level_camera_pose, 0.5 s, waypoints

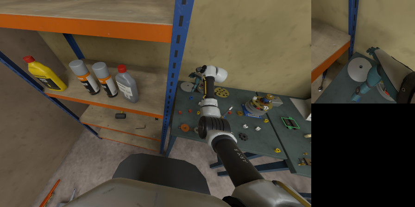R 255 525 585, -39 92 7, 10 -3 99, 96, tips 15 -32 111, 21 126 111, 4 125 112, -12 127 108, -30 122 87. Base. Head 9 51. Camera 604, -1 79 61, 100 1 0
R564631396461592507510497599096t500500500i500500500m500500500r500500500l500500500 B500500500 E500500

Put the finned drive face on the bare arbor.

R560637400460591507509497600096m500499499
